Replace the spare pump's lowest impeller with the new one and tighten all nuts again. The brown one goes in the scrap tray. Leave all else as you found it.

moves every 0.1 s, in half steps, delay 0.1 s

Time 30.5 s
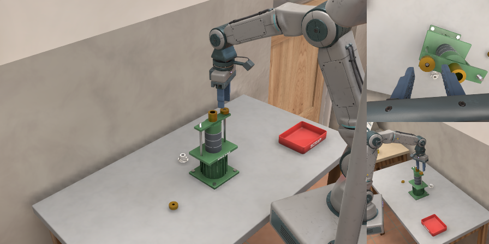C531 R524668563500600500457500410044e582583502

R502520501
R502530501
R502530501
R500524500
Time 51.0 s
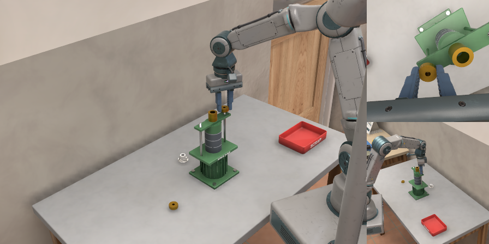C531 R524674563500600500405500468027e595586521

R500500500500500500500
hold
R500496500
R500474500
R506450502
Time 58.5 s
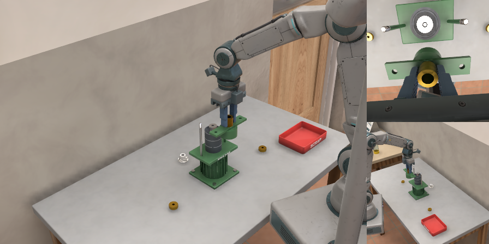C531 R526676540500600500574501567029e593579497

R528598469
R528598469
R528598471
R525598474
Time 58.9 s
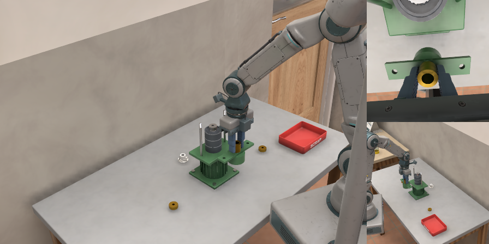C531 R532697533500600500574501567029e590580500

R521594477
R519586479
R515568484
R509552492
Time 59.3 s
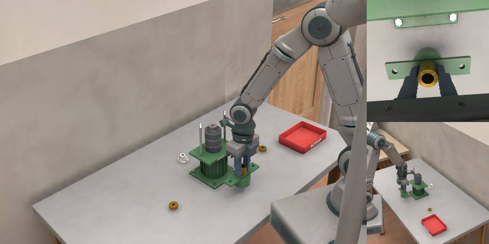C531 R536717528500600500574500567029e582584507

R503534497
R501524498
R500510500
R501498502
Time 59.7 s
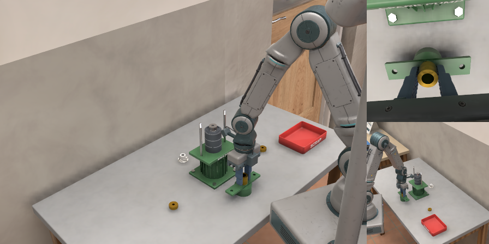C531 R537723527499600499574501567030e576588510

R500502500
hold
hold
hold
R500498500500500500518
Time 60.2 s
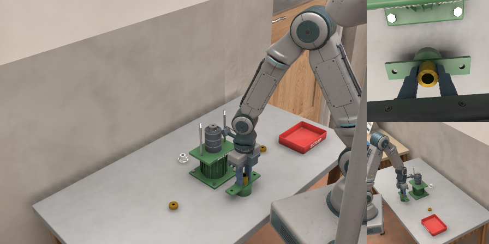C531 R537723528500600500574500567029e576588510

R500496500
R500474500500506500500
R500450500500516500500
R499430502500548500500
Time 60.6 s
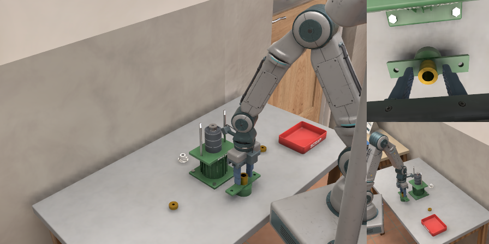C531 R537720528500600500576500565047e577587509

R499422504501582498494
R496418505501602498500
R491416508500606500500
R487418515500608500500
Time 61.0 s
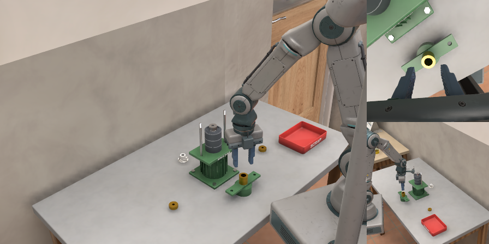C531 R536704529500600500599500513041e586581499

R482422520500608500500
R475426526500606500500
R471430533500606500500
R465440542500606500500
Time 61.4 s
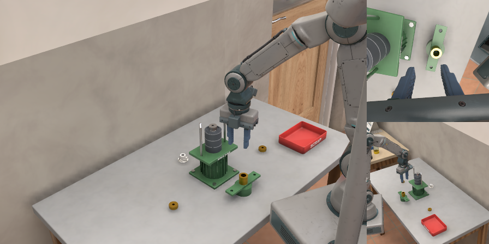C531 R532688533500600500581500441041e592579493

R457450548500608500500
R450462554500608500500
R449474558500606500500
R450488556500596500500
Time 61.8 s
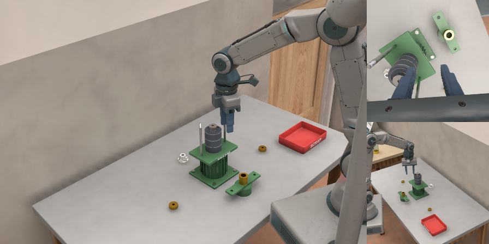C531 R523678543500600500518500402041e588580496

R454498549500584500500
R466502538500566500500
R477504527500548500500
R488502513502526501500
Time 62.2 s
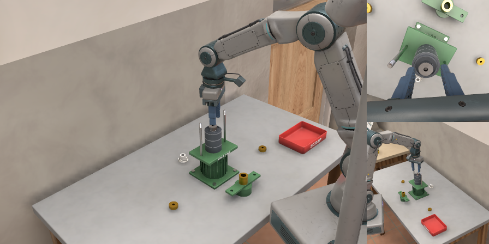C531 R515677553500600500464500407041e578584501

R496502505
hold
hold
R499518502
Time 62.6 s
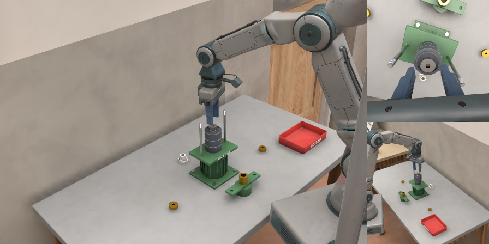C531 R514678554500600500457500410041e576585502

R498534501
R498538501
R500528500500500500460
R500514500499500502460
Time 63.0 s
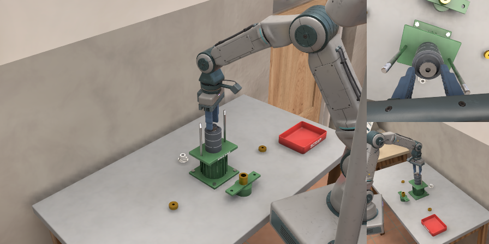C531 R514684554500600500457500410039e574586503

R502504501500500500475
hold
R500504500500492500500
R500504500500452500500
